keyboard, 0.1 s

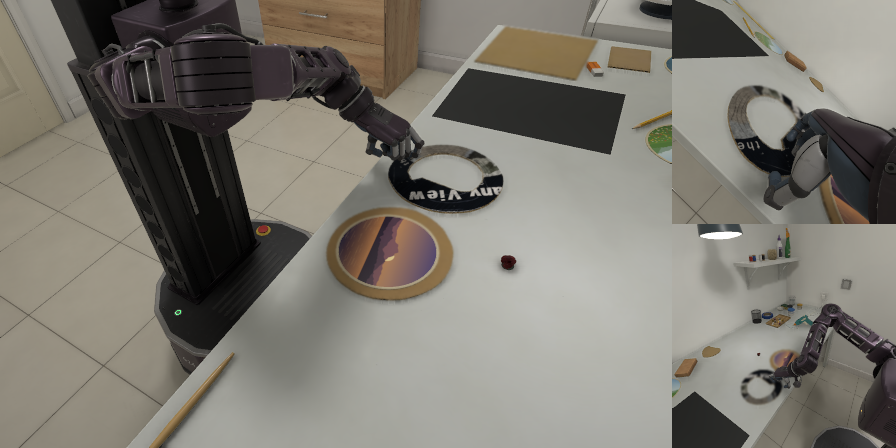R 76 514 718, 11 99 3, 92 -9 -38, 30, tips 13 10 92, 13 68 92, 5 36 62, -9 34 55, -18 33 50. Camera 547, -4 68 73, 100 6 0

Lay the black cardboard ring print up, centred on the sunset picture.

> d3 f4 w5 k1 e1 j2 x1 thumb 0 0 -1 index 0 1 -1
